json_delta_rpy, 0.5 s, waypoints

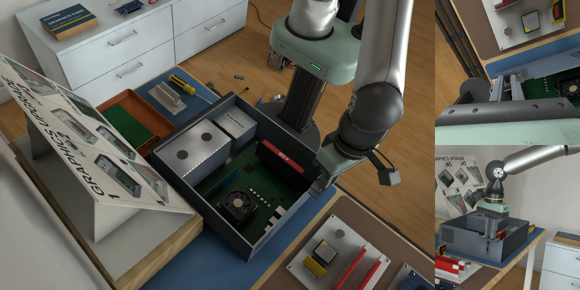R 532 392 108, 0 1 -100, 97 -24 0, 13. Camera 961 449 693, -44 -39 -81, -71 70 5

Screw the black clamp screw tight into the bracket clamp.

{"arm": {"position": {"x": 0.0, "y": -0.8, "z": 12.2}, "rotation": {"roll": -0.1, "pitch": 0.0, "yaw": 16.4}, "grip": 0.14}}
